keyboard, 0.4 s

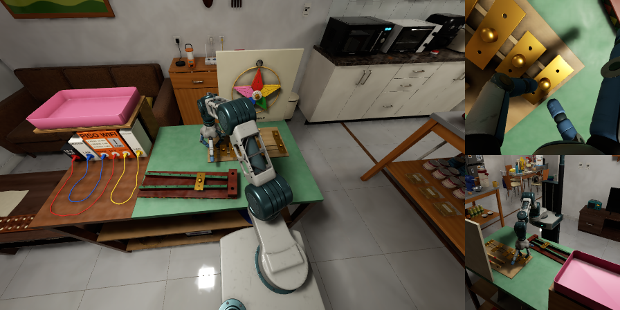R -116 661 628, 0 100 0, -100 0 -8, 29, tips 0 -24 158, 124 0 138, 0 24 157, -124 0 138. Base. Camera 726, 0 77 64, 100 0 0

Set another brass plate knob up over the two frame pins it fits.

> f19 s4 q1
